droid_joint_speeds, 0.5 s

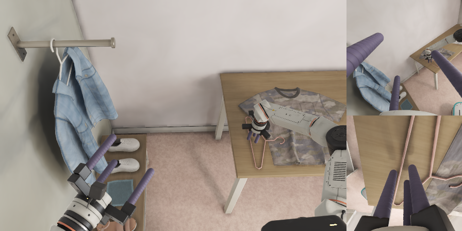R joints 89 59 60 70 81 71 -44, 632 -527 31, 0 0 -100, 54 -84 0, 31. L joints 143 86 89 126 121 49 -24, 440 185 761, 55 -83 -7, -83 -54 -12, 116. Torso joints 713. Camera 112 235 1348, 52 -28 -80, -48 -88 -1

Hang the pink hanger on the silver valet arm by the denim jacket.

[-0.05, -0.02, 0.00, -0.01, 0.01, -0.05, 0.03, 0.73, 0.00, 0.00, 0.00, 0.00, 0.00, 0.00, 0.00, 0.00, 0.000]
